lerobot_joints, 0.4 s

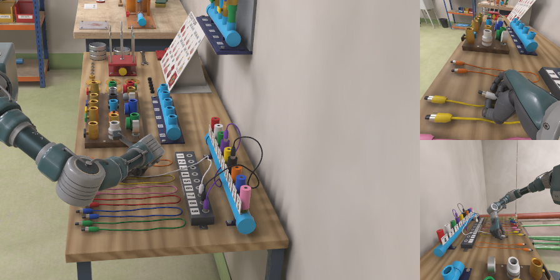R joints 62 40 -83 97 109 -55 -22, 416 17 -1, -48 14 -87, 29 96 0, 12, tips 17 28 106, 18 67 108, 7 43 74, -10 40 66, -21 39 59. Torso joints 645. Base. Camera 369 -1564 915, 18 88 -44, 98 -18 5
{"j1.pos": 61.7, "j2.pos": 39.8, "j3.pos": -83.0, "j4.pos": 96.7, "j5.pos": 108.5, "j6.pos": -55.3, "j7.pos": -21.9, "grip.pos": 12, "thumb_x.pos": 17.4, "thumb_y.pos": 28.4, "thumb_z.pos": 106.1, "index_x.pos": 17.7, "index_y.pos": 66.5, "index_z.pos": 108.0, "middle_x.pos": 6.6, "middle_y.pos": 43.4, "middle_z.pos": 74.0, "ring_x.pos": -9.7, "ring_y.pos": 40.2, "ring_z.pos": 66.0, "little_x.pos": -21.1, "little_y.pos": 39.4, "little_z.pos": 59.3, "t1.pos": 645.4, "forward.pos": 0.0, "left.pos": 0.0, "turn_left.pos": 0.0}

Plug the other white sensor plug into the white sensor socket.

{"j1.pos": 61.6, "j2.pos": 39.8, "j3.pos": -83.0, "j4.pos": 96.6, "j5.pos": 108.5, "j6.pos": -55.3, "j7.pos": -21.9, "grip.pos": 6, "thumb_x.pos": 17.6, "thumb_y.pos": 32.4, "thumb_z.pos": 106.6, "index_x.pos": 17.7, "index_y.pos": 61.3, "index_z.pos": 108.0, "middle_x.pos": 6.6, "middle_y.pos": 43.4, "middle_z.pos": 74.1, "ring_x.pos": -9.8, "ring_y.pos": 40.2, "ring_z.pos": 65.5, "little_x.pos": -20.8, "little_y.pos": 39.4, "little_z.pos": 59.4, "t1.pos": 645.4, "forward.pos": 0.0, "left.pos": 0.0, "turn_left.pos": 0.0}
